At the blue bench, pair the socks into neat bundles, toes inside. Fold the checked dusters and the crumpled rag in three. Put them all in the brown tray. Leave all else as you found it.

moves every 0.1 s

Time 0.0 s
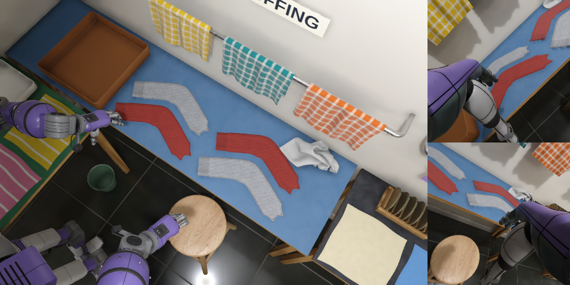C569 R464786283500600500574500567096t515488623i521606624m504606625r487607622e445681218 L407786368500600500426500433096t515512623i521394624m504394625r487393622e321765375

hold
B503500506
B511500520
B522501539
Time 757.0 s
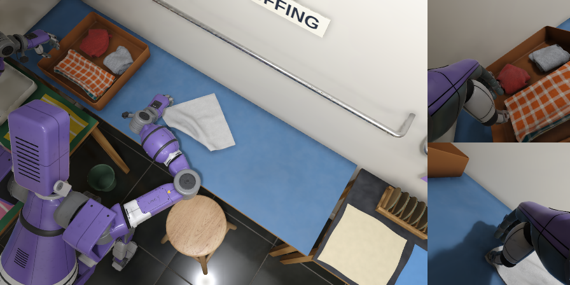C569 R446832416511597524541474587026t514528624i521569625m504570625r488570622e478797322 L336800464508599511444514418030t515476624i521430625m504431625r487430622e272785388

R474505499500493500500t503492501
R476505499499494500500t503491501
R482505499499496501500t503490501
R486505498500497501500
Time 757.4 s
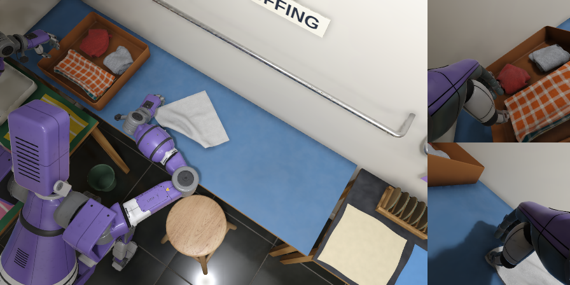C569 R439832416510597524535474590027t514527624i521569625m504570625r488570622e476797325 L336800464508599511444514418030t515476624i521430625m504431625r487430622e272785388

Rt504490502
R496505499500499500500t504490502
R498505500t504489502
hold
R498505499t504489502
R494505497
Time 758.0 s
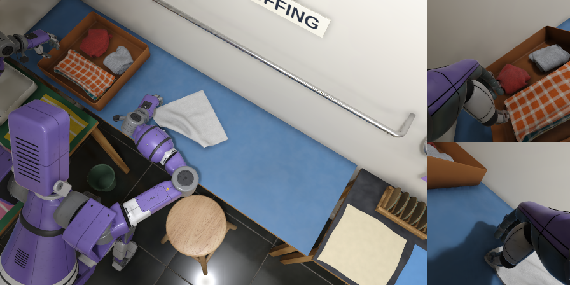C569 R437832415509597525534474590028t514526624i521569625m504570625r488570622e476798325 L336800464508599511444514418030t515476624i521430625m504431625r487430622e272785388

R490504494498500501500t504488502
R485505490
R483505488498500501500
R482506486497500501500
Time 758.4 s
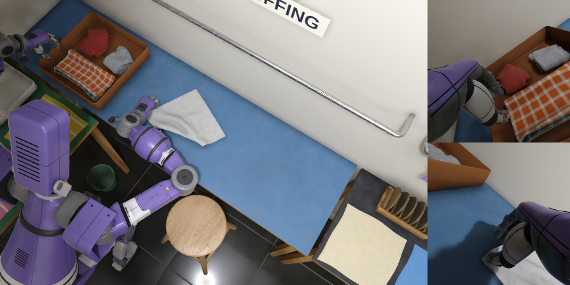C569 R433832412509597523534475591030t516524625i521569625m504570625r488570622e475798327 L336800464508599511444514418030t515476624i521430625m504431625r487430622e272785388

R482506486497500501500t502490501
R482506486497500501500
R482507486497499501500
R483506487497499501500t501490501
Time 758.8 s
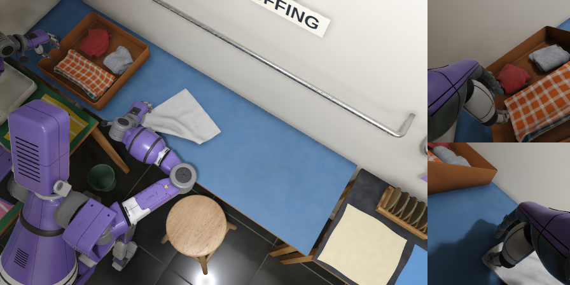C569 R425832406507598519534479592030t516524625i521569625m504570625r488570622e474799329 L336800464508599511444514418030t515476624i521430625m504431625r487430622e272785388

R485506488497500501500
R488506490
R491506492498500501500t501490501
R494506495
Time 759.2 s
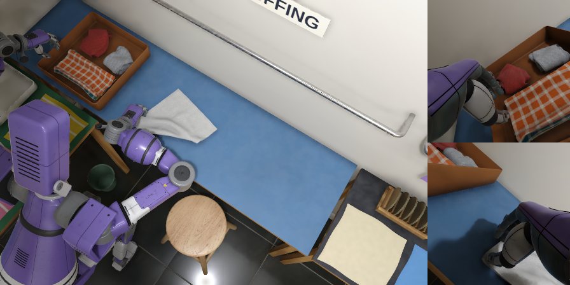C569 R421832403506598517534482592030t516524624i521569625m504570625r488570622e473799330 L336800464508599511444514418030t515476624i521430625m504431625r487430622e272785388

Rt501490501
hold
Rt501490501
R500503498t501487500i500503500m500502500r500502500 L502500499t500502500i500498500m500497500r500498500
R503494497499502500500 L510499495
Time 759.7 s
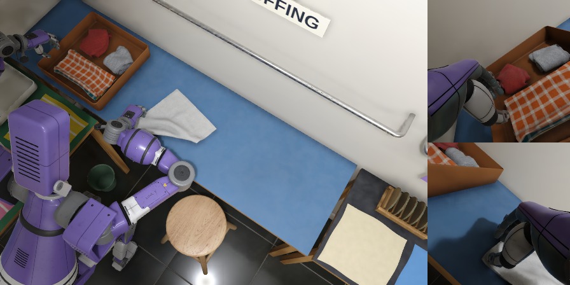C569 R420832402505599516534483592030t515524624i521569625m504570625r488570622e473799330 L336800464508599511444514418031t515476624i521430625m504431625r487430622e272785388

R508484497498505500500t500488500i500502500 L519497491500501501500m500498500
R513478497498506500500t499496500 L529497487500502501500
R518478496498506501500t499506500 L537498485500503501500
R521484495498506501500t499509500e508487491 L540499485500503501500e515497513
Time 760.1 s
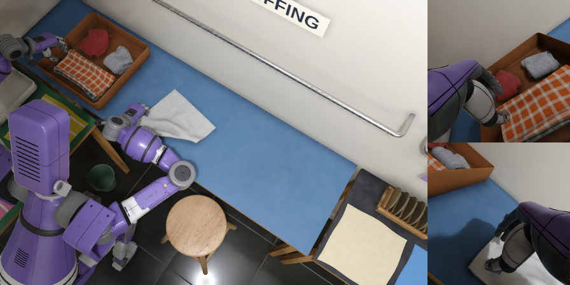C569 R424826401506599513540486590045t516512624i521572625m504571626r488572622e474795330 L345799459508599511443514419035t515478624i521429625m504428625r487428622e275785391

R522487495499506500500t500508500 L542500485499503500500
R523490495499505500500t500505500 L543500485499502500500
R524491496499504501500 L542501487499502500500
R525492496499505501500 L543501488500503500500
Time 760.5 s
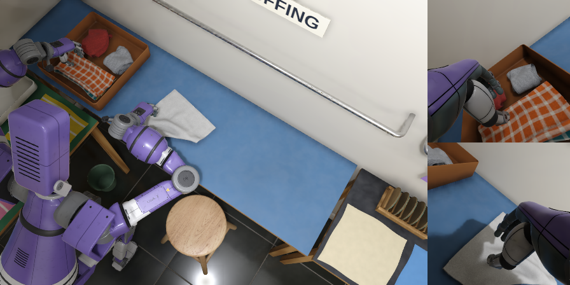C569 R433821398506599511547488587036t515521624i521572625m504571626r488572622e477792325 L362799453507599510440513421035t515478624i521429625m504428625r487428622e284784398

R526493496499505500500 L543501488500503500500
R526494496499505500500 L544502488499503501500e529496515
R527495497499505500500 L543501489
R527496497499505501500 L543501490500502500500
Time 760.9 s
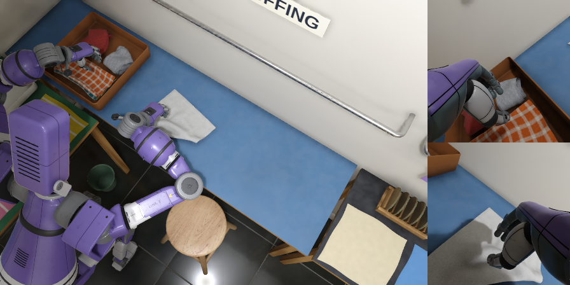C569 R445818397506599509554489583035t515522624i521572625m504571626r488572622e481791319 L382800448507599509436511424035t515478624i521429625m504428625r487428622e296782404

R526498497499505501500 L543502490500503500500
R526498497499505500500 L543502490499503500500
R526499497499504500500e505496488 L542502489499503501500
R526499497499504501500e506496486 L542502489
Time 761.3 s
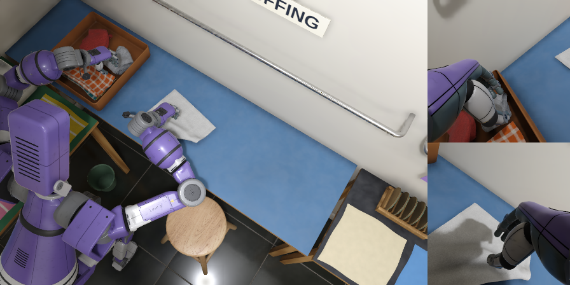C569 R455817395506600507559491580035t515522624i521572625m504571626r488572622e483790313 L398800444507599508434510426035t515478624i521429625m504428625r487428622e311782409

R527500497499504501500e505498486 L544503489499502501500e539494506
R528501498499504501500e504500487 L545504489499502501500e540494504
R529501498499503501500e504500487 L545507488499502501500e540496501
R529502498499503501500e504500487 L545509488499502501500
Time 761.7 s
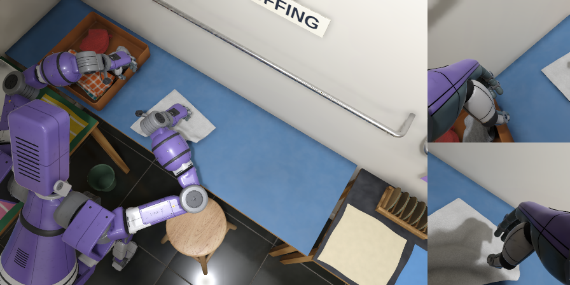C569 R468817394504600505564494577035t515522624i521572625m504571626r488572622e485790308 L418802438505600506431507428035t515478624i521429625m504428625r487428622e328780410

R529502498499503500500 L545510489499502501500
R529503498499504500500 L546512489499502501500
R528503499499504501500 L544513490499502501500
R527503499499503501500 L541515490499502501500
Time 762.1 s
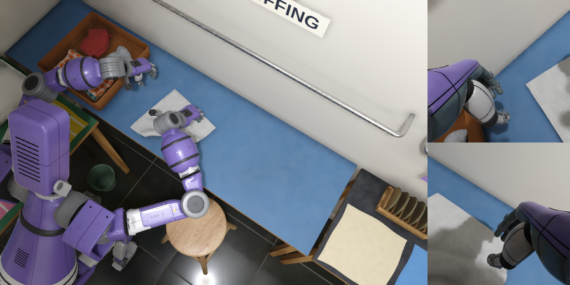C569 R478818393504600503567495574035t515522624i521572625m504571626r488572622e486790304 L434806434503600504429505430035t515478624i521429625m504428625r487428622e345780408

R526504500499503501500 L540516491499502501500
R524504500499504501500 L538517493
R522505500499504501500 L537519495499502500500
R520508500499503501500 L534522497499502501500
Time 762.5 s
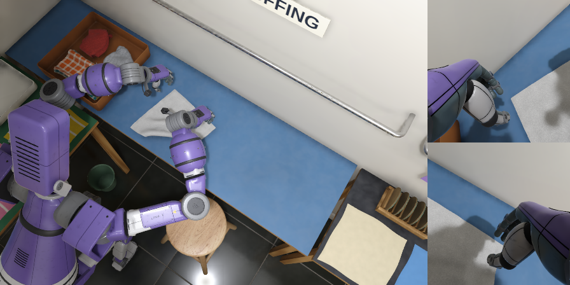C569 R489820393501600501571498570035t515522624i521572625m504571626r488572622e486791303 L453814431501600501427502432035t515478624i521429625m504428625r487428622e361783402

R517513501499503501500 L529525499e529506484
R513520501499503500500 L522529500500501501500e522509486
R508524501500502500500 L515530501e516512490
R504524501 L508528501e508513495
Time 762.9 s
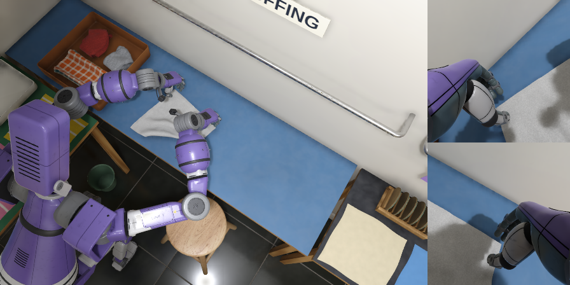C569 R495827393500600500574500567035t515522624i521572625m504571626r488572622e486793303 L462826430499600500426500433035t515478624i521429625m504428625r487428622e372786396

R502520500 L502521501e501509500
R500511500 L500511501e499507500
Le499503500
hold
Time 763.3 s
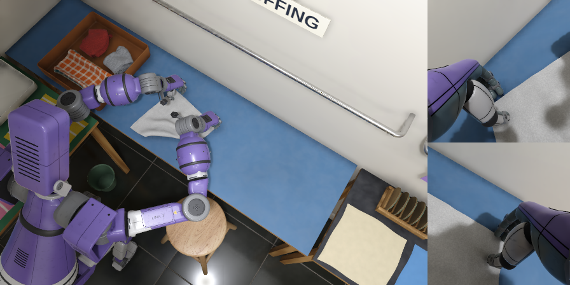C569 R495832393500600500574500567035t515522624i521572625m504571626r488572622e486795302 L463831430500600501426500433035t515478624i521429625m504428625r487428622e372789395

hold
L500500500499500500500
hold
hold
